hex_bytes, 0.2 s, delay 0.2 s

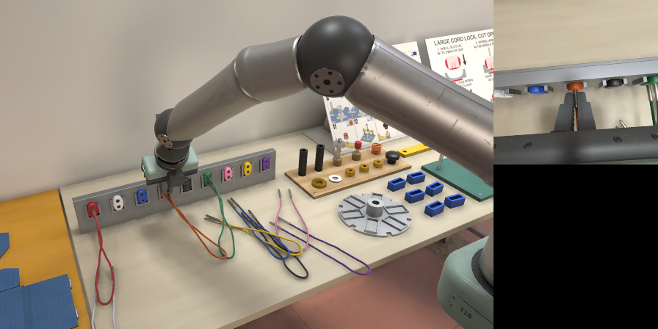R -186 524 821, -23 87 44, 89 0 46, 4. Camera 606, 0 49 87, 100 0 0

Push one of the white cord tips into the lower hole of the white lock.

800800800800800800D29
